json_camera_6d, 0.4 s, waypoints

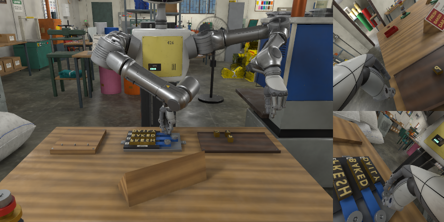R 3 80 1065, -2 93 35, -50 -32 81, 17, tips 16 34 134, 26 67 135, 6 68 134, -11 47 60. L 417 6 1009, -1 94 34, -6 -34 94, 14, tips 15 -29 134, 16 -73 136, 7 -47 80, -11 -43 71. Base. Camera 478, 0 -94 -34
{"right": {"position": [0.003, 0.080, 1.065], "rotation": [-0.867, 0.160, -0.472, -0.498, -0.317, 0.807], "gripper": 0.017, "thumb": [0.016, 0.034, 0.134], "index": [0.026, 0.067, 0.135], "middle": [0.006, 0.068, 0.134], "ring": [-0.011, 0.047, 0.060]}, "left": {"position": [0.417, 0.006, 1.009], "rotation": [-0.998, 0.012, -0.060, -0.060, -0.337, 0.940], "gripper": 0.014, "thumb": [0.015, -0.029, 0.134], "index": [0.016, -0.073, 0.136], "middle": [0.007, -0.047, 0.080], "ring": [-0.011, -0.043, 0.071]}, "base": [0.000, 0.000, 0.000]}

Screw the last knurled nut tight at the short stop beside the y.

{"right": {"position": [0.001, 0.080, 1.066], "rotation": [-0.905, -0.148, 0.398, 0.424, -0.322, 0.846], "gripper": 0.002, "thumb": [0.016, 0.052, 0.128], "index": [0.024, 0.058, 0.133], "middle": [0.006, 0.062, 0.133], "ring": [-0.011, 0.046, 0.060]}, "left": {"position": [0.417, 0.005, 1.009], "rotation": [-0.998, 0.013, -0.060, -0.061, -0.336, 0.940], "gripper": 0.014, "thumb": [0.015, -0.029, 0.134], "index": [0.016, -0.072, 0.136], "middle": [0.007, -0.047, 0.080], "ring": [-0.011, -0.043, 0.072]}, "base": [0.000, 0.000, 0.000]}
